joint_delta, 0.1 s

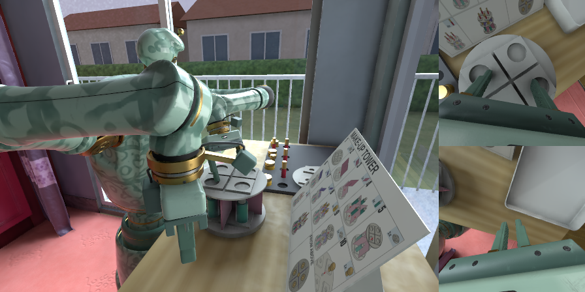R joints 146 58 -124 89 -108 114 -56, 532 -399 212, 0 0 -100, 68 -73 0, 17. L joints 108 13 -86 122 99 -101 -74, 440 -57 142, 41 -29 -87, -58 -82 0, 82. Torso joints 204. Base. Camera 702 -601 469, -44 82 -37, 88 47 -4

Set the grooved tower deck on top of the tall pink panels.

L499501499501498501500519 B500500500
